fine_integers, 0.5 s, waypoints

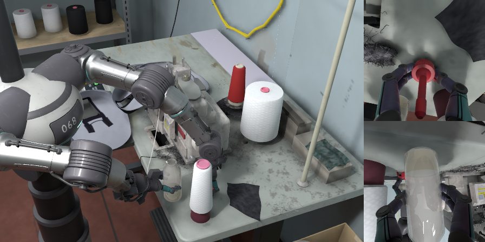R 312 137 60, 41 77 -50, -88 47 0, 43, tips 0 -28 96, 8 26 97, -8 26 97. L 402 191 14, 0 0 -100, 87 -50 0, 25, tips 0 18 95, 8 -18 97, -8 -18 97. Camera 644 -569 883, -31 73 -61, 92 39 0
31214,13654,5995,-11150,18518,6428,4334,0,-2847,9594,760,2628,9671,-760,2607,9684,40228,19140,1381,-27146,-15748,-24,2485,0,1776,9505,760,-1846,9657,-760,-1833,9658

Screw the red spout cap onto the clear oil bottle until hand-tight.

31206,13656,5990,-11150,18517,6430,2815,0,497,8218,760,-187,8676,-760,-202,8688,40250,19146,2143,-27146,-15748,-24,986,0,-1108,7815,760,663,8560,-760,676,8561
